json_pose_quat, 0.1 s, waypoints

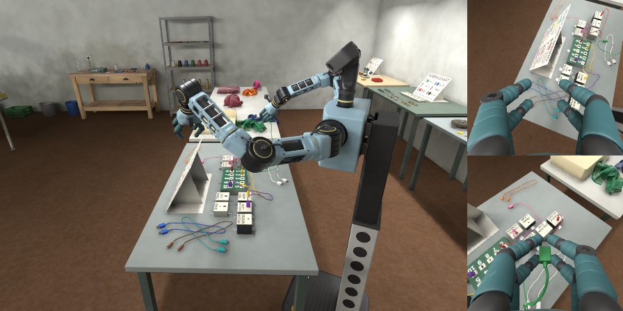R 548 -370 347, 60 -22 -77, -34 -94 0, 5, tips 19 -11 131, 19 11 131, -19 15 132, -19 -15 132. L 575 361 504, 39 -40 -83, -71 -70 0, 40, tips 19 28 131, 19 -28 131, -19 -28 131, -19 28 131. Base. Camera -71 1200 888, 43 -80 -43, -89 -46 -2
{"right": {"position": [0.548, -0.370, 0.347], "rotation": [0.059, 0.925, -0.164, 0.336], "gripper": 0.005, "thumb": [0.019, -0.011, 0.131], "index": [0.019, 0.011, 0.131], "middle": [-0.019, 0.015, 0.132], "ring": [-0.019, -0.015, 0.132]}, "left": {"position": [0.575, 0.361, 0.504], "rotation": [0.113, 0.883, -0.368, 0.268], "gripper": 0.040, "thumb": [0.019, 0.028, 0.131], "index": [0.019, -0.028, 0.131], "middle": [-0.019, -0.028, 0.131], "ring": [-0.019, 0.028, 0.131]}, "base": [0.000, 0.000, 0.000]}

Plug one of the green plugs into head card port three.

{"right": {"position": [0.551, -0.371, 0.413], "rotation": [0.044, 0.950, -0.167, 0.259], "index": [0.019, 0.010, 0.131], "middle": [-0.019, -0.024, 0.108], "ring": [-0.019, 0.024, 0.107]}, "left": {"middle": [-0.019, -0.027, 0.131]}, "base": [0.000, 0.001, -0.001]}
